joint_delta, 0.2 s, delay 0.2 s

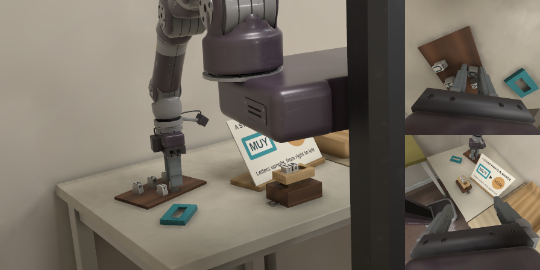R joints 57 32 4 131 53 54 -5, 306 -301 316, 36 64 -68, 93 -27 24, 94. L joints -2 77 26 38 0 40 87, 559 168 35, -1 0 -100, -100 8 1, 27. Torso joints 908. Base. Camera -917 615 578, 91 -32 -27, -36 -93 -8

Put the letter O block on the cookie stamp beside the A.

L499508497495499501501473
